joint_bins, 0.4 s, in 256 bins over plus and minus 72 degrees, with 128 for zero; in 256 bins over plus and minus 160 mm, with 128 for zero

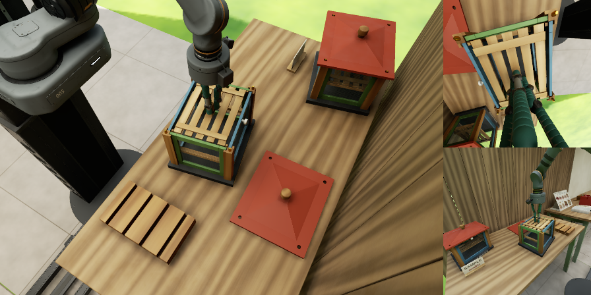R joints -77 70 36 104 -12 46 43, 465 195 969, 0 0 -100, -74 -67 0, 15. Torso joints 831. Base. Camera 784 -265 1680, -27 43 -86, 86 51 -1

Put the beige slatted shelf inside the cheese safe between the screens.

126 130 141 129 132 112 132 0 128 128 128 128
